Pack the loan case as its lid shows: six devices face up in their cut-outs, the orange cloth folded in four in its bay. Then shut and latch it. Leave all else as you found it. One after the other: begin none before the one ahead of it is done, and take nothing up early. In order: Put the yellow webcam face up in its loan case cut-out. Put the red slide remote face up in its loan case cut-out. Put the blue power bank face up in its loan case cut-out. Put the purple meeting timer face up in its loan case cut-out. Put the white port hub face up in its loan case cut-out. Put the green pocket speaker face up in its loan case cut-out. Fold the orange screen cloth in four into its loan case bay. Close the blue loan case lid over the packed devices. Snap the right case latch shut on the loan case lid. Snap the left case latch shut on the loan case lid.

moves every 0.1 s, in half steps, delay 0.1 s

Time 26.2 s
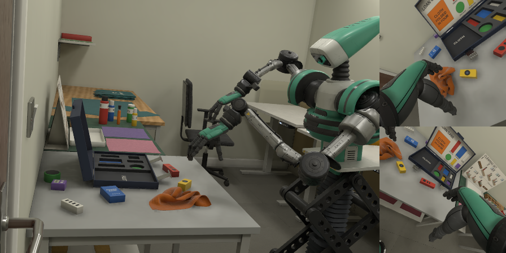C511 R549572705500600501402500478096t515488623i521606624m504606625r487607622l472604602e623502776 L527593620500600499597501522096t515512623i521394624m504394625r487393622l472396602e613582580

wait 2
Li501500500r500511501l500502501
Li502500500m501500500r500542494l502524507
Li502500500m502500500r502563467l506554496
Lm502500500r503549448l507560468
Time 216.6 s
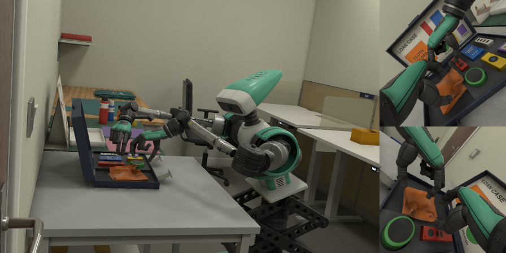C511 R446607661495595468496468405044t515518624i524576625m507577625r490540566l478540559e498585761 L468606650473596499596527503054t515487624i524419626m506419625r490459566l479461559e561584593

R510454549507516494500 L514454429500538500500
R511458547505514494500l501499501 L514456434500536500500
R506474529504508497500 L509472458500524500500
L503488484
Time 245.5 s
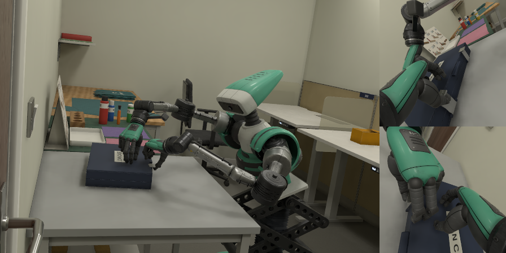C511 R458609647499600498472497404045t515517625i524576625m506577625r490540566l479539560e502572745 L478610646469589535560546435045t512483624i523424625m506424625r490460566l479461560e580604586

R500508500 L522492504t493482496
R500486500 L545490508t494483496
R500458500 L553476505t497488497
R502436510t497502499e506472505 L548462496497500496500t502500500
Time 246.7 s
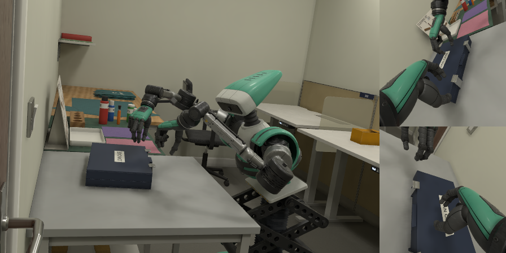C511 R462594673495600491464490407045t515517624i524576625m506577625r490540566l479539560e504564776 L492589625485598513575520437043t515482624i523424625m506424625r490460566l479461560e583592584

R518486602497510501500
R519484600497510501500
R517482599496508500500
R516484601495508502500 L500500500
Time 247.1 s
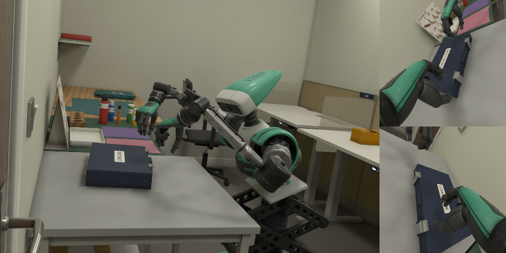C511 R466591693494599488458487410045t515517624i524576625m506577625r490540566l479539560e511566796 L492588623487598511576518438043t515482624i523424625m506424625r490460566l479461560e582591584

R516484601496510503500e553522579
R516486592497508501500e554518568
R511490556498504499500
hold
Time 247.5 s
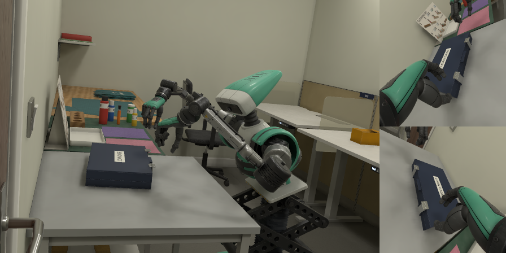C511 R470588713491598485452482414045t515517624i524576625m506577625r490540566l479539560e522570813 L492587623486598511576518438043t515482624i523424625m506424625r490460566l479461560e582591584

hold
hold
hold
R501500503
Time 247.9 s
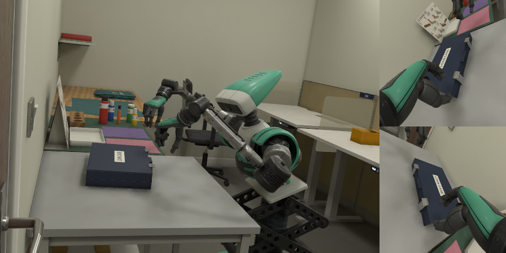C511 R471587715492598484452482414045t515517624i524576625m506577625r490540566l479539560e523571814 L492588623487598511576518438043t515482624i523424625m506424625r490460566l479461560e582591584

hold
hold
hold
hold
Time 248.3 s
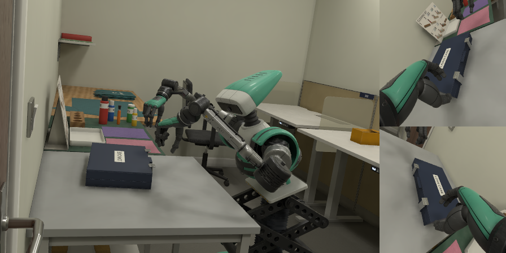C511 R471587716492598485452482414045t515517624i524576625m506577625r490540566l479539560e524571814 L492588623487598511576518438043t515482624i523424625m506424625r490460566l479461560e582591584

hold
hold
hold
hold
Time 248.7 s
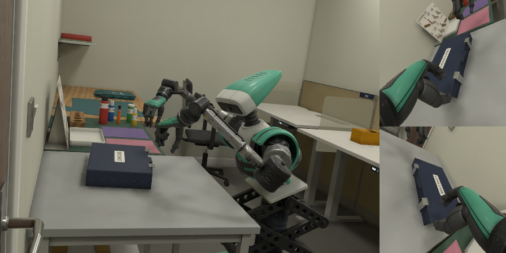C511 R471587716492598485452483414045t515517624i524576625m506577625r490540566l479539560e523571814 L492588623487598511576518438043t515482624i523424625m506424625r490460566l479461560e582591584

hold
hold
hold
hold
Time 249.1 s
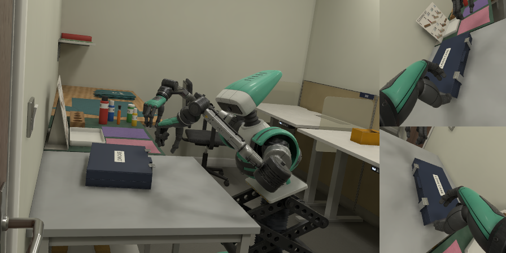C511 R471587716492598485452483414045t515517624i524576625m506577625r490540566l479539560e523571814 L492588623487598511576518438043t515482624i523424625m506424625r490460566l479461560e582591584

done
